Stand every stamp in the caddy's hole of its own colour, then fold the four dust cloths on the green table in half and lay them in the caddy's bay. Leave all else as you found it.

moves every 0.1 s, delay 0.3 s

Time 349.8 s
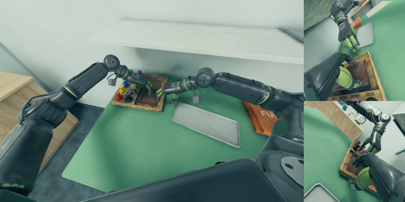C550 R516606340486599510403484520050t515514624i524579626m506580625r490540566l479539559e613564295 L485604348515599500401515498051t515486624i524420625m507420625r490460566l479461560e409569292 E488550

R502501503498500497500 L503501462500504503500
R501501503499500497500 L504501462500504502500
R501500503499499497500 L509501464500504502500
R501500504498499497500 L514502467500504503500
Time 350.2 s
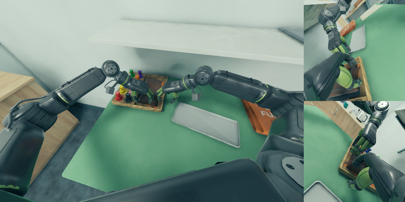C550 R517607341490599507403488521050t515514624i524579626m506580625r490540566l479539559e611564297 L486604334511599500401511504051t515486624i524420625m507420625r490460566l479461560e403570288 E488550

R502501504498500497500 L519502470500504503500e505498504
R502501503498500497500 L523502471500504502500e510497507
R502500503 L525503472500504502500e514498509
R502500503499500498500 L526503472500504502500
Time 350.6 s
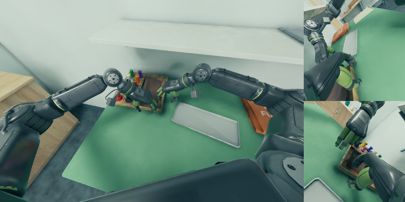C550 R518607343494600504402493520050t515514624i524579626m506580625r490540566l479539559e610564299 L492606320507600500401507509051t515486624i524420625m507420625r490460566l479461560e402570288 E488550

R501500503499500497500 L524502474500504502500
R501500503499500497500 L521501477500504502500
R501500502499500498500 L518502480500503502500
R500500501499500498500 L515502483501502502500
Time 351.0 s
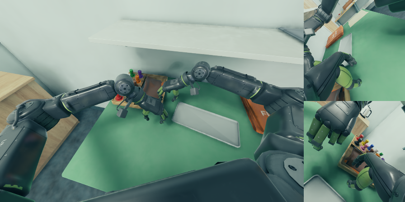C550 R519608345497600502402497520050t515514624i524579626m506580625r490540566l479539559e608564300 L503607309503600500401503515051t515486624i524420625m507420625r490460566l479461560e408569292 E488550

R500500501 L511501487501502501500
R500499500499500499500 L507500491
L503499495
hold
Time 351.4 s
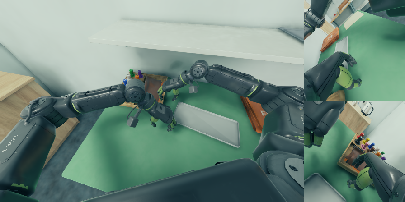C550 R520608346500600501402500520050t515514624i524579626m506580625r490540566l479539559e607564302 L510608302500600500402500519051t515486624i524420625m507420625r490460566l479461560e414569294 E488550

hold
hold
B499499500
B496495500
R500499499 B491490499
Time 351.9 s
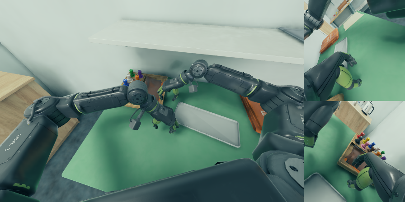C550 R520608346501600500402501520050t515514624i524579626m506580625r490540566l479539559e607564302 L511608301500600500402500519051t515486624i524420625m507420625r490460566l479461560e415569295 E488550

B486485498
B481481498
B476476498
B472471498
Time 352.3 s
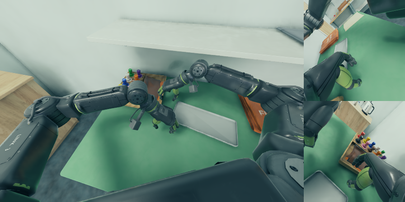C550 R521608346501600500402501520050t515514624i524579626m506580625r490540566l479539559e608564301 L511608300501600500402501519051t515486624i524420625m507420625r490460566l479461560e416569294 E488550

B469466497
B465463497
B462460496
B459457496
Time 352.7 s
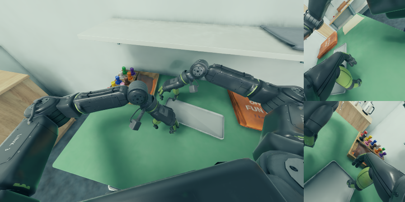C550 R521608346501600500402501520050t515514624i524579626m506580625r490540566l479539559e608564302 L511608300501600500402501519051t515486624i524420625m507420625r490460566l479461560e416569295 E488550

B456454496
B454452496
B452450495
B451449495
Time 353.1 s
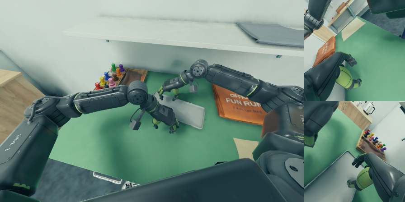C550 R521608346501600500402501520050t515514624i524579626m506580625r490540566l479539559e604564303 L511608300500600500402500519051t515486624i524420625m507420625r490460566l479461560e412569296 E488550

B450448495
B450448495
B451448495
B451448495
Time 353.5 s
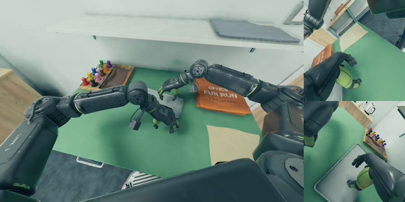C550 R520608346501600500402501520050t515514624i524579626m506580625r490540566l479539559e607564302 L511608300500600500402500519051t515486624i524420625m507420625r490460566l479461560e415569295 E488550

B453450496
B454452496
B456454496
B459457496
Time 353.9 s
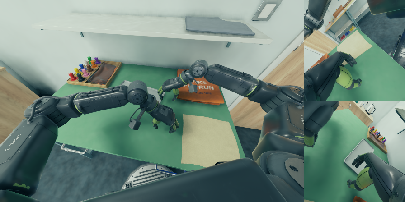C550 R520608346501600500402501520050t515514624i524579626m506580625r490540566l479539559e606564302 L511608301500600500402500519051t515486624i524420625m507420625r490460566l479461560e414569295 E488550

B462460496
B465463497
B468467497
B472471497
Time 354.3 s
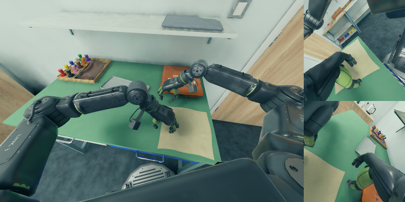C550 R520608346501600500402501520050t515514624i524579626m506580625r490540566l479539559e606564302 L511608301500600500402500519051t515486624i524420625m507420625r490460566l479461560e414569295 E488550

B477476498
B482480499
B486485499
B491491499
